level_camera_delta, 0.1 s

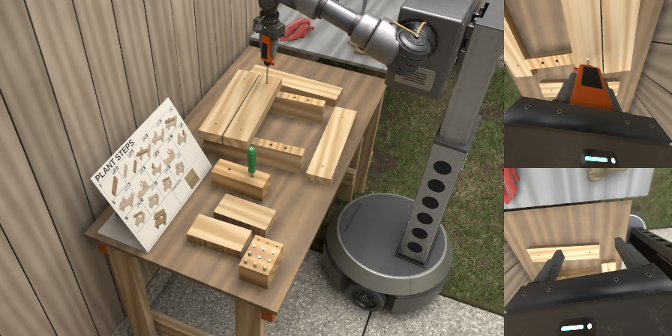R 385 1023 1942, 0 100 0, 96 0 -28, 95. L 59 1066 1710, -1 100 0, -76 -1 64, 42. Base. Camera 1338, 0 70 72, 100 0 0

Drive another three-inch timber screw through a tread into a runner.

R496502502500500500500 L499507500500505499484 B500500500
